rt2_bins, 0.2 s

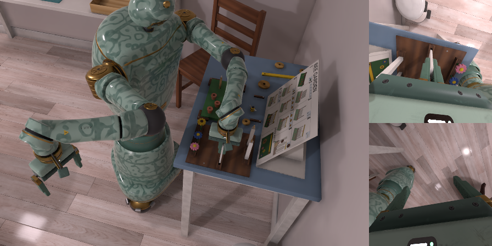R 242 -566 227, 0 0 -100, 0 -100 0, 110. L 534 -102 98, 1 0 -100, -93 -36 0, 5. Base. Camera 799 -743 1038, -37 54 -76, 80 59 3

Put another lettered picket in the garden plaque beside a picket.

0 128 128 128 128 128 128 0 125 136 160 129 129 128 255 128 128 128
